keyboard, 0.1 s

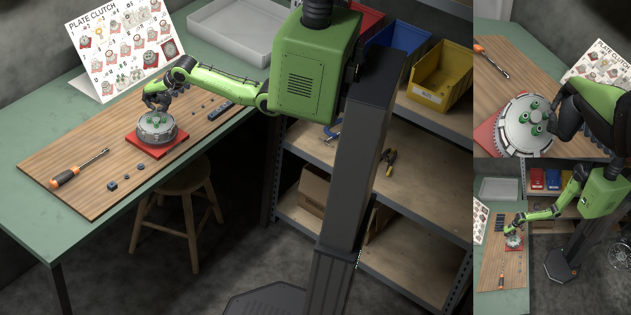R -209 1353 1638, 0 100 0, -87 0 50, 0, tips 15 35 107, 19 55 109, 6 44 70, -10 41 62. Base. Camera 2317, 3 69 73, 100 -4 0

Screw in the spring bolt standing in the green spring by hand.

> thumb -1 -9 3 index -1 9 4
